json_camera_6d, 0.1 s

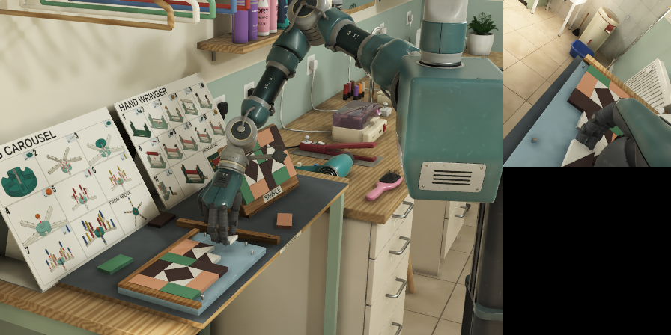R -56 145 1548, -2 95 33, -44 29 -85, 31, tips 16 16 124, 24 62 126, 7 62 125, -10 42 56, -22 42 51. Base. Camera 1609, 1 -94 -34
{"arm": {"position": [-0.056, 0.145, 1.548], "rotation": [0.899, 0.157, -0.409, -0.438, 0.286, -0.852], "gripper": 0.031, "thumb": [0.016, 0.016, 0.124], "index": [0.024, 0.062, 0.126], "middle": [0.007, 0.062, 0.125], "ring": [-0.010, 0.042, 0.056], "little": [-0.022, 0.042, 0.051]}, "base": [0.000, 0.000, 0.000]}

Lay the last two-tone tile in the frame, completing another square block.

{"arm": {"position": [-0.059, 0.149, 1.546], "rotation": [0.897, 0.158, -0.413, -0.442, 0.285, -0.851], "gripper": 0.016, "thumb": [0.017, 0.032, 0.122], "index": [0.023, 0.053, 0.123], "middle": [0.006, 0.055, 0.122], "ring": [-0.010, 0.042, 0.057], "little": [-0.021, 0.041, 0.051]}, "base": [0.000, 0.000, 0.000]}
